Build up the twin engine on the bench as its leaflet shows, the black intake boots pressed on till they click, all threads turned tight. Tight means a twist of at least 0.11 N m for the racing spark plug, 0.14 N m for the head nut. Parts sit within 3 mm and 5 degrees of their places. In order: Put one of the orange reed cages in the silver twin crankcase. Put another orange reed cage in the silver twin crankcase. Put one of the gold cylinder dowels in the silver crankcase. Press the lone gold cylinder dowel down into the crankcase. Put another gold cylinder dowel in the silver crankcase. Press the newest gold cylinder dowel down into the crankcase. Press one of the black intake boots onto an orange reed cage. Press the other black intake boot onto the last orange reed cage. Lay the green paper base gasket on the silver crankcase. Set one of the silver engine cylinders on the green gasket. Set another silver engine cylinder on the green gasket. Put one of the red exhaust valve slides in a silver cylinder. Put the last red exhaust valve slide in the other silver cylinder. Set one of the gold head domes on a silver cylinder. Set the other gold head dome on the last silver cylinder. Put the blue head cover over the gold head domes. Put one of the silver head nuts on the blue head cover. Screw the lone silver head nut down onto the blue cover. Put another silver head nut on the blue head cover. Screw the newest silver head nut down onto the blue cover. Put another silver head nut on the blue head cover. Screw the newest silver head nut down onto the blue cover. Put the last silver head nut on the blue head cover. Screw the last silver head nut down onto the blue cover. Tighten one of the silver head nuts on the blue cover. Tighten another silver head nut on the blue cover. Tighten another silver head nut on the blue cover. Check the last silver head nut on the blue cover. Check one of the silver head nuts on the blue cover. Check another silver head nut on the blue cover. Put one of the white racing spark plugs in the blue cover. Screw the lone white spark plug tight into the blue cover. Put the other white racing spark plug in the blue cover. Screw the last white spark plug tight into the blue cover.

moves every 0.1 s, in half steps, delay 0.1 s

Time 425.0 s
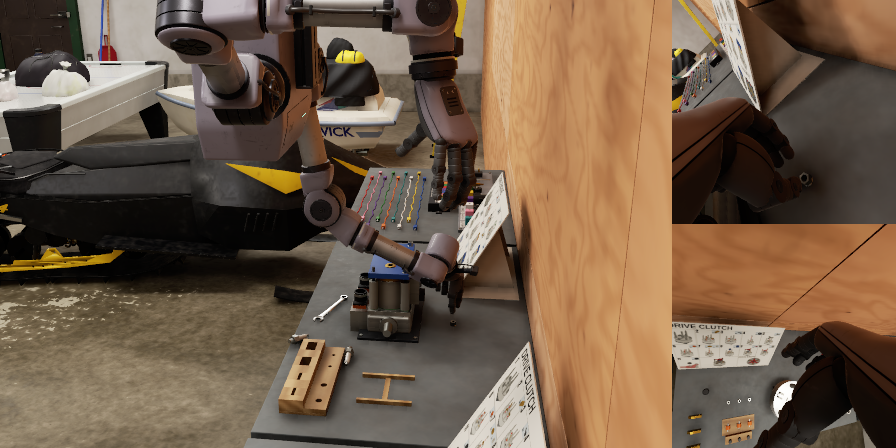C519 R530574514465589529561546435096t515488623i526605624m505606625r484606622l460602603e451516509 L571723713500600500466500406019t515470624i522435625m505436625r489460565l473462559e487642691

L502534502t500499500i500501500m500502500
L500532500t500498501i500504501m500504501
L500530500i500504500
L500518500t500496500i500505500m500505500
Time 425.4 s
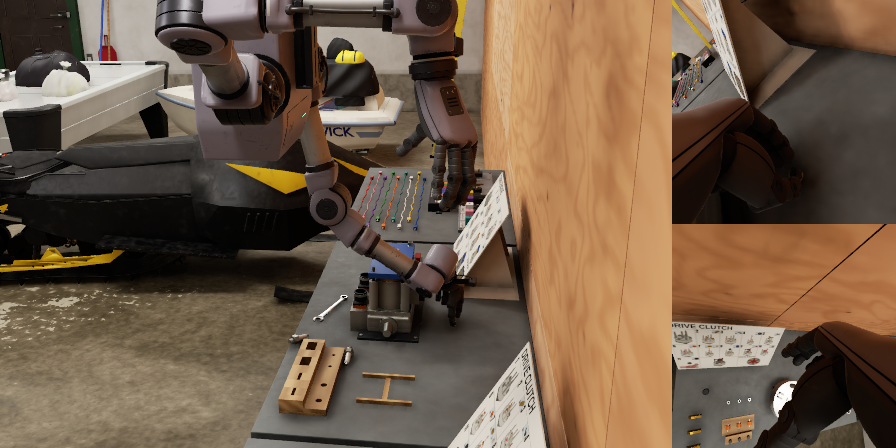C519 R530574514465589529561546435096t515488623i526605624m505606625r484606622l460602603e451516509 L571731713500600500464500407018t515470624i522436625m505437625r489460566l473462560e491641691

Lt500495500i499506500m500506500
Lt500495500
Lt500498500i499506500
Lt500498499i500503499m500502499
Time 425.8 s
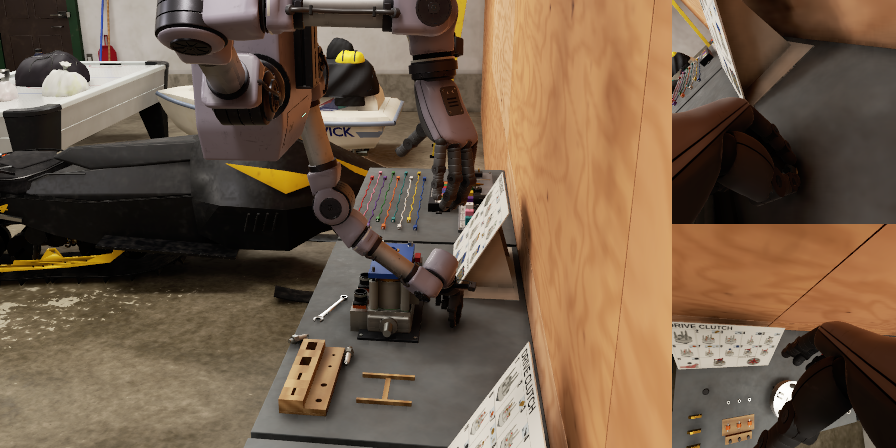C519 R530574514465589529561546435096t515488623i526605624m505606625r484606622l460602603e451516509 L571733713500600500464500407008t515466625i521443626m505443626r489460566l473462560e493641691

Lt500492497i500504498m500504498r500500499l500500499
Lt501486496i500505498m500506497r500500497l500500497
Lt501487496
L500494500r500500497
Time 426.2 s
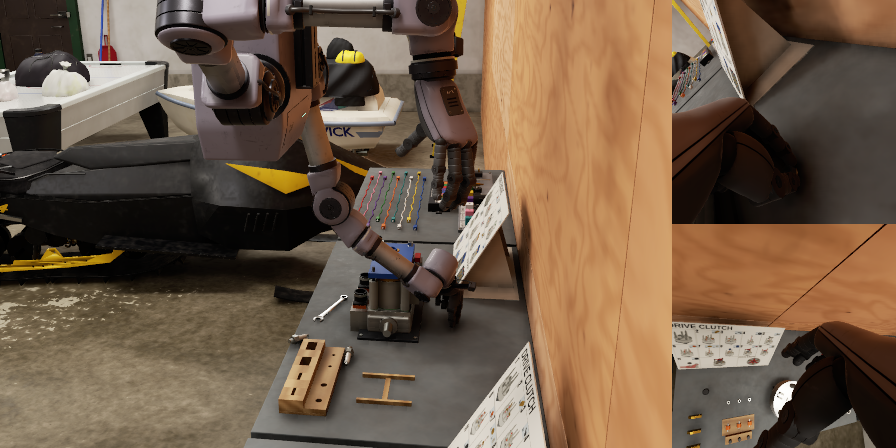C519 R530574514465589529561546435096t515488623i526605624m505606625r484606622l460602603e451516509 L571733713500600500464500407006t515466624i521445625m505444626r489460565l473462559e493641691

L500472500t501490497r500500497l500500498
L500448500t501489497l500500498
L500424500i500506498r500500497l500500498
L500408500500502500500t501488496i499507497m500507497r500499497l500500498
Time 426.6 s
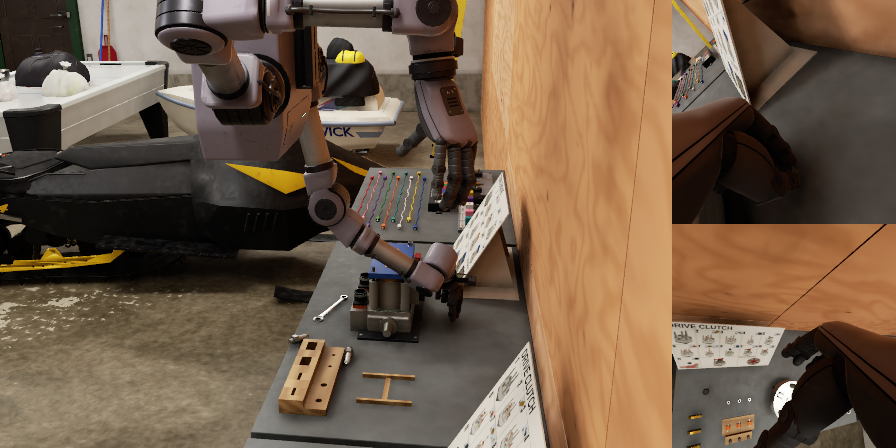C519 R530574514465589529561546435096t515488623i526605624m505606625r484606622l460602603e451516509 L571727713500600500464500407006t515465624i521444626m505444626r489460561l473462556e489642691

L500388500t501486495m500508496l500499498
L500376500t501485495r500499498l500499498
L500372500500502500500r500499498l500499498
L500376500l500499498
